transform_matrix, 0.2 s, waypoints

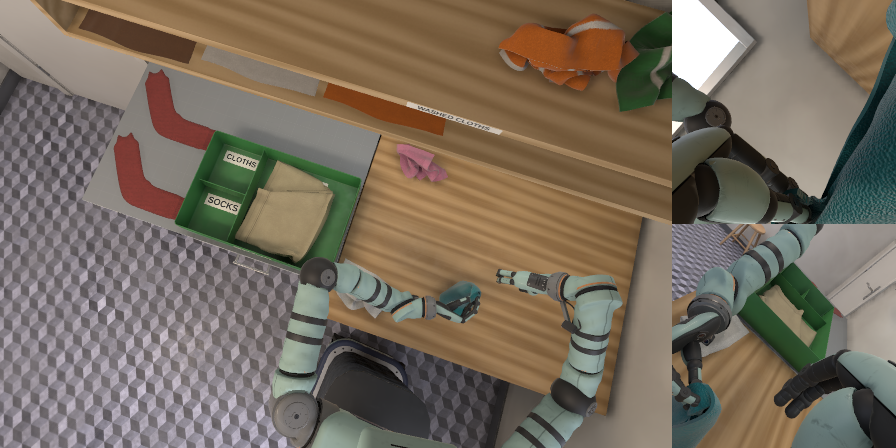R 564 -155 1082, 0 1 -100, 3 100 1, 44, tips 13 11 105, 17 68 105, 3 68 105. L 510 -116 965, 85 -53 1, 53 84 -9, 0, tips 13 -34 106, 18 -42 106, 4 -43 107. Base. Camera 343 229 2073, 19 8 -98, 39 -92 0
right matrix: -0.999 0.032 0.002 0.564 0.032 0.999 0.006 -0.155 -0.002 0.006 -1.000 1.082; gripper: 0.044; thumb: 0.013 0.011 0.105; index: 0.017 0.068 0.105; middle: 0.003 0.068 0.105
left matrix: -0.035 0.529 0.848 0.510 -0.080 0.844 -0.530 -0.116 -0.996 -0.086 0.013 0.965; gripper: 0.000; thumb: 0.013 -0.034 0.106; index: 0.018 -0.042 0.106; middle: 0.004 -0.043 0.107
base: 0.000 0.000 0.000

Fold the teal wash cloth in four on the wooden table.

right matrix: -0.998 0.058 -0.002 0.562 0.058 0.998 0.015 -0.168 0.003 0.015 -1.000 1.081; thumb: 0.013 0.011 0.104
left matrix: -0.111 0.453 0.885 0.508 -0.072 0.884 -0.461 -0.115 -0.991 -0.115 -0.066 0.966; thumb: 0.018 -0.071 0.086; index: 0.015 -0.020 0.094; middle: 0.004 -0.029 0.099
